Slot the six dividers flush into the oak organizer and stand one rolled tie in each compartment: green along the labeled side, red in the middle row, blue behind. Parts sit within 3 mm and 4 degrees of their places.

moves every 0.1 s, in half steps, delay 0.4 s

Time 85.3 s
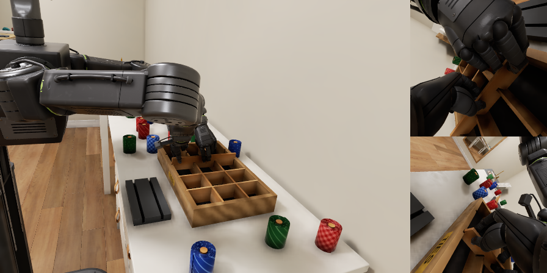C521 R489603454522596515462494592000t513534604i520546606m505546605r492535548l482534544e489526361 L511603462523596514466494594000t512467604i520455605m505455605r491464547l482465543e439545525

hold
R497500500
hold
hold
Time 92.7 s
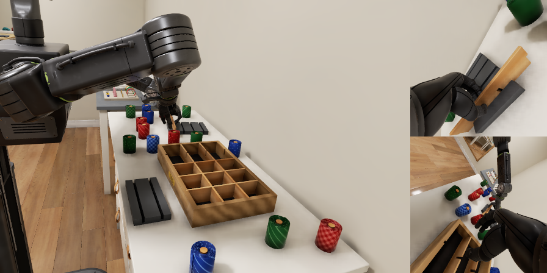C521 R477577471525596510463500593042t512512605i520567605m505567605r492534556l482533550e486507377 L471610576495597525402500479008t513469602i519449604m505448603r492466555l482467549e380541557

Lt499505501i500498500m500498500
Lt500499500
Lt501496500i500501500m500501500
hold
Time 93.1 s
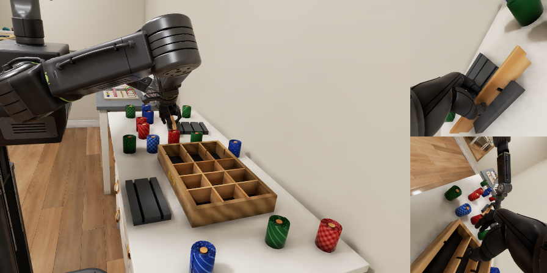C521 R477577471525596510463500593042t512512605i520567605m505567605r492534556l482533550e486507377 L471610576495597525402500479016t513474604i520446605m505445605r492466555l482467549e380541557

hold
Lt500494500i500505500m500505500
Li500505500
Lt500494500i500506500m500505500
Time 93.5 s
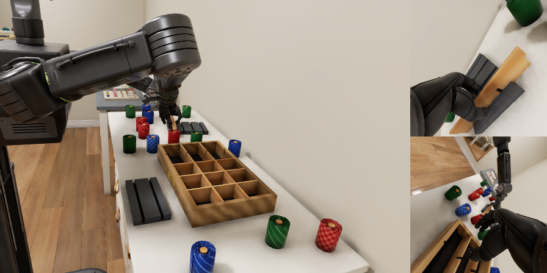C521 R477577471525596510463500593042t512512605i520567605m505567605r492534556l482533550e486507377 L472610575495597525402500479021t513478605i520444605m505444605r492466555l482467550e380541557

Lt500494500i500506500m500505500
Lt500495500i500506500m500505500
Lt500494500i500506500m500506500
Lt500498500i500503500m500506500
L497498497t500496499i499503499m500501499
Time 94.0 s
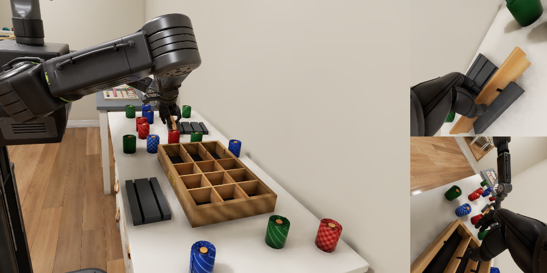C521 R477577471525596510463500593042t512512605i520567605m505567605r492534556l482533550e486507377 L472610575495597525402500479009t513472605i520450606m505449605r492466555l482467550e380541557

Lt502479491i497510495m499507495r500500499l500500499
Lt505464480i495517491m499514490r500500497l500500498
Lt507457470i494522487m498520487l501500498
Lt507459471l501500498
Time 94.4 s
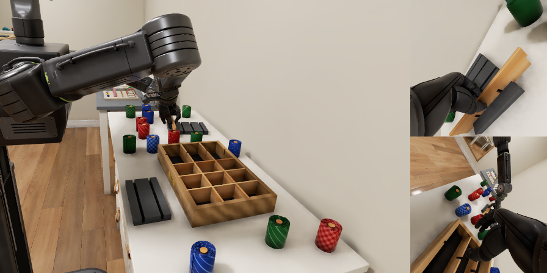C521 R477577471525596510463500593042t512512605i520567605m505567605r492534556l482533550e486507377 L472610575495597525402500479003t513470606i521454606m505454606r492466555l482467550e380541557

L497486497i493522488r500500498l501499498
L497466497t507460472r500500498l500500498
L500436497r500500498l500500498
L500406497
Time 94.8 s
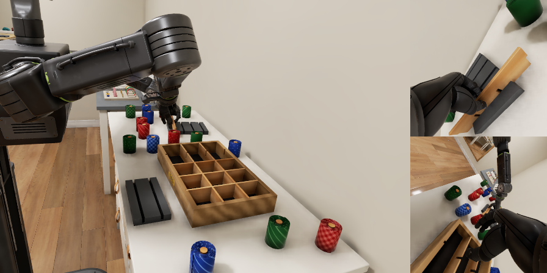C521 R477577471525596510463500593042t512512605i520567605m505567605r492534556l482533550e486507377 L471610575495597525402500479000t513466605i521455605m505454605r492466553l482467548e380541557

L505394481500506500500i493523487r500500498l500500498
L513400453500516500500
L521424424501528502500
L529454402501538502500i493523487r500499498l500499499
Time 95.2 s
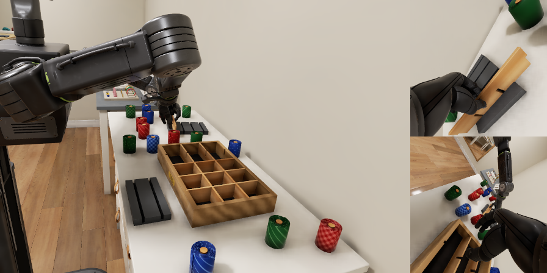C521 R477577471525596510463500593042t512512605i520567605m505567605r492534556l482533550e486507377 L471606575495597525402500479000t513466604i521454606m506454605r492466551l482467546e379540557

L534478390500546500500
L536492383500550500500e536494499
L537498380498550501500e544496500
L537500380498550501500e550496498
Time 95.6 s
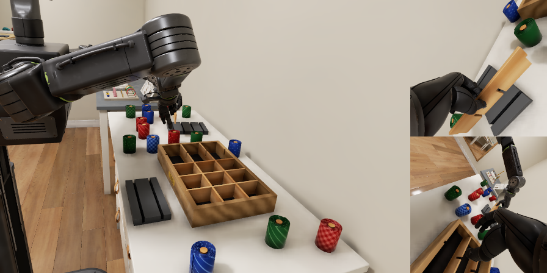C521 R477577471525596510463500593042t512512605i520567605m505567605r492534556l482533550e486507377 L473591570497597526401501486000t513466604i521454606m506454605r492466549l482467544e377537557

L538500379498550501500e552498497
L538498379499550498500e559498493
L537498380499552498500e563498492
L537498380499552498500r500499499l500499499e568500489
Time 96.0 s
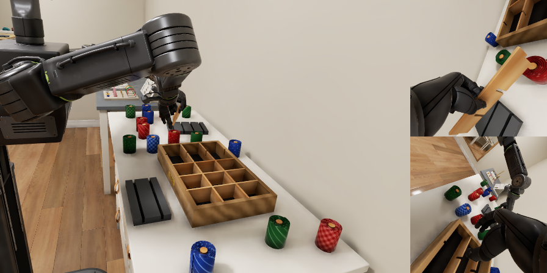C521 R477577471525596510463500593042t512512605i520567605m505567605r492534556l482533550e487507377 L480588550504596526401500515000t513466604i521454606m506454605r492466548l482466543e384536557

L537498380500550500500e573500485
L537498380500550500500e577502481
L537498380500550500500e579502477
L537498380499550498500e578504473
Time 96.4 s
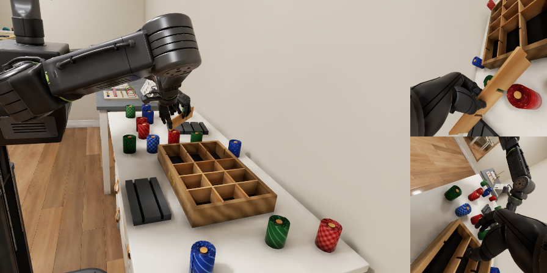C521 R477577471525596510463500593042t512512605i520567605m505567605r492534556l482533550e486507377 L487588531511597524409500542000t513466604i521454606m506454605r492466548l482466543e393536555

L537498380499550498500e583502466
L537498380499550498500
L536498383500550500500
L535500384500550500500
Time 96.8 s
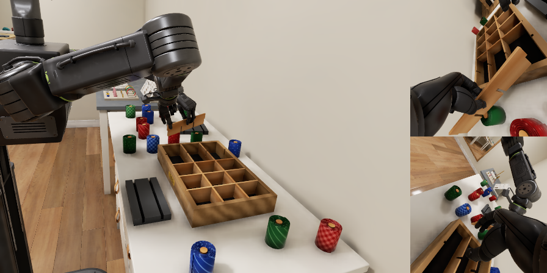C521 R477577471525596510463500593042t512512605i520567605m505567605r492534556l482533550e486507377 L493588512517597520425499566000t513466604i521454606m506454605r492465547l482465542e405536552

L530510398500544500500
L522524423499534498500
L513528453499522498500
L504522476499512498500
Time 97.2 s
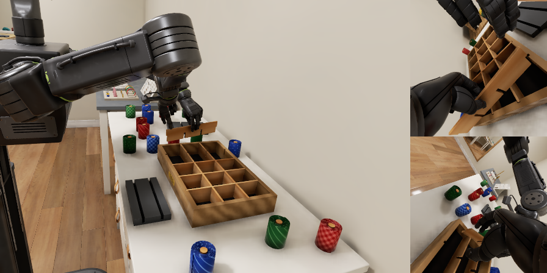C521 R477577471525596510463500593042t512512605i520567605m505567605r492534556l482533550e486507377 L499588495521597515443500582000t513466604i521454606m506454605r492465547l482465542e415536547

hold
hold
hold
hold
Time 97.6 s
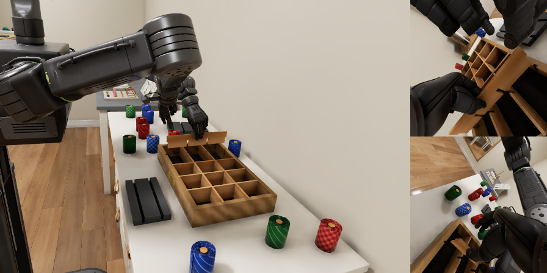C521 R477577470525596510463500593042t512512605i520567605m505567605r492534556l482533550e486507377 L504592481524597510462500592000t513466604i521454606m506454605r492465547l482465542e426540540

hold
hold
L498498501
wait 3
R511534501t500503500i500497500m500498500
R524566504t500505500i500495500m500496500
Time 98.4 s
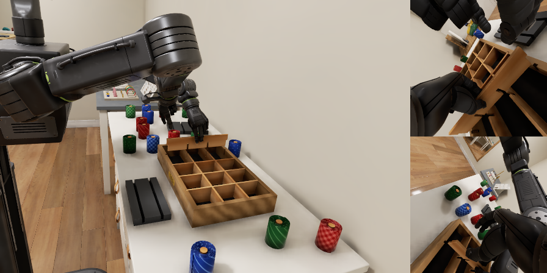C521 R477577471525596510463500593042t512512605i520567605m505567605r492534556l482533550e486507377 L504593480524597510463500593000t513466604i521454606m506454605r492465547l482465542e426541540

R528584506t500505500m500496500
R525580505t500505500i500495500m500496500
R514556504500500500500t500505500i500495500m500496500
R506534501t500504500m500496500 L496498498
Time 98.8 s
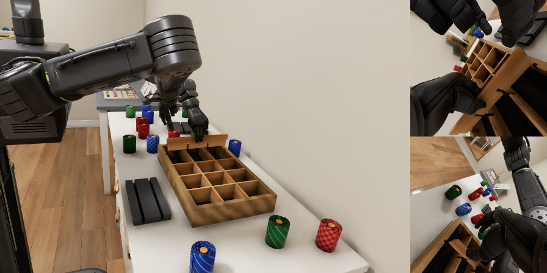C521 R478581471524596510463500593038t513514605i520565605m505565605r492534556l482533550e488510378 L504593481524596510463500593000t513466604i521454606m506454605r492465547l482465542e426541540

R502516499t500505500i500495500m501496500
R499506498t500505500i500496500m501496500
Rt500505500i500495500m500496500
Rt500505500i500495500m500496500
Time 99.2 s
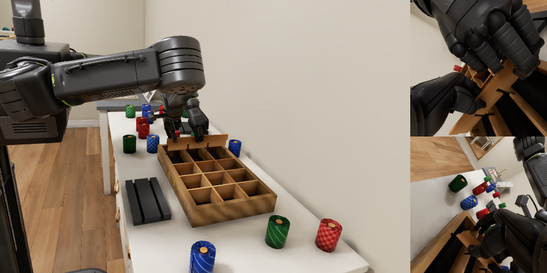C521 R482591472524597509463500593028t513519605i520559605m505560605r492534556l482533550e490516380 L504593481524597510463500593000t513466604i521454606m506454605r492465547l482465542e426541540

Rt500505500i500495500m500496500
Rt500505500i500495500m500496500
Rt500505500i500495500m500496500
Rt500505500i500495500m500495500
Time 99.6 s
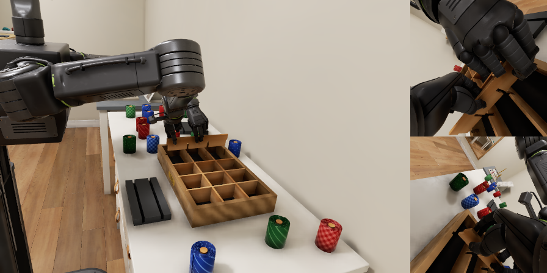C521 R482592472524597509463500593016t513526605i520553605m505555605r492534556l482533550e490517380 L504593481524597510463500593000t513466604i521454606m506454605r492465547l482465542e426541540

R497502500t500505500i500495500m500495500 L499502498
R497504500t500501499i500499499m500495500 L499506498498500501500
R497512500500500503500i499500499m500495500e501504507 L499512498
R497516497t500503499i499499499m500499500 L497516500500500503500e506504495
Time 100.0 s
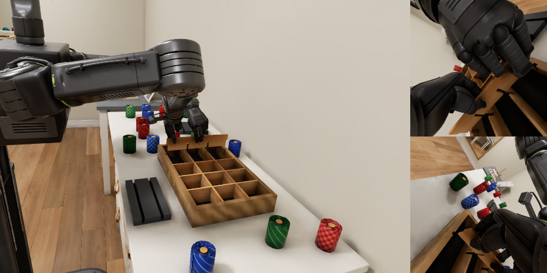C521 R482592472524597509463500593005t513531605i520548606m505550605r492534556l482533550e490517380 L504593481524597510463500593000t513466604i521454606m506454605r492465547l482465542e426541540

R497514497t502521492i498490497m499494496r500500499l500500499 L497514500
Rt505536482i496483493m498487491r500500497l500500498 Lt506461473r499499500
Rt507543471i495477488m498480487l501500498
Ri493478488l501500498
